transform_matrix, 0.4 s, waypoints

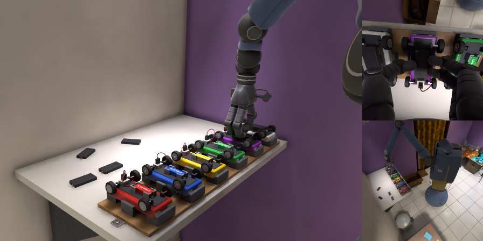R 112 -880 867, -1 0 -100, 64 77 -1, 24, tips 0 -26 159, 15 21 160, -15 21 160. Base. Camera 356 109 1231, -4 -95 -31, -100 3 3
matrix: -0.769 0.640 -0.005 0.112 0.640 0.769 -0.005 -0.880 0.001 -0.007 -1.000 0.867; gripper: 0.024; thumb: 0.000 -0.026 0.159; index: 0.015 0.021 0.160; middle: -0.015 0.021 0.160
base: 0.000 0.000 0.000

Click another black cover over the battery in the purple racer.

matrix: -0.769 0.640 -0.004 0.113 0.640 0.769 -0.005 -0.880 0.000 -0.006 -1.000 0.871; gripper: 0.037; thumb: 0.000 -0.033 0.159; index: 0.015 0.030 0.160; middle: -0.015 0.030 0.160
